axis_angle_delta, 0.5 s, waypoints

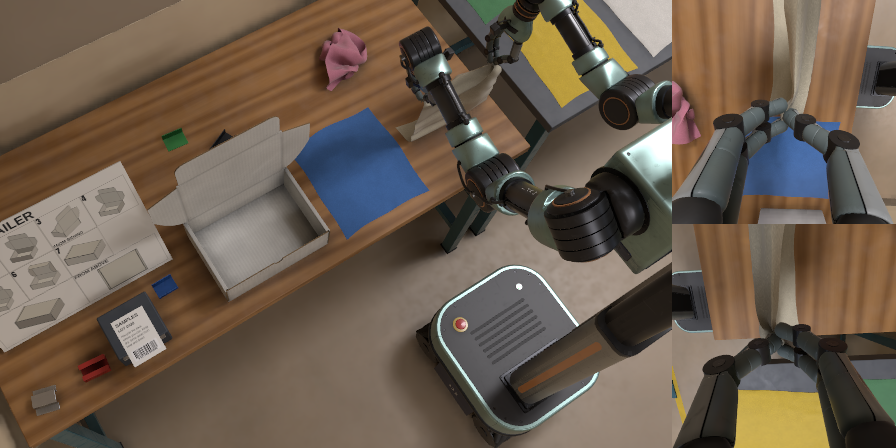R 577 -102 993, 0 26 -97, 100 0 0, 0, tips 0 -11 144, 12 -1 146, -12 -1 145. L 577 108 992, 0 -25 -97, -100 0 0, 0, tips 0 7 145, 12 -5 146, -12 -3 146. Base. Camera -45 865 2476, 28 -25 -93, -54 -84 6

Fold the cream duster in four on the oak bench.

right position: -3.4 -0.1 -3.3; rotation: 1.00 0.02 -0.03 3.2; thumb: 0.0 2.6 -1.5; index: 0.0 -2.0 -1.2; middle: 0.0 -1.8 -1.1
left position: -3.4 0.1 -3.3; rotation: -1.00 0.05 0.01 3.2; thumb: 0.0 -2.7 -1.7; index: 0.0 2.2 -1.2; middle: 0.0 2.0 -1.2
base: 0.0 0.0 0.0
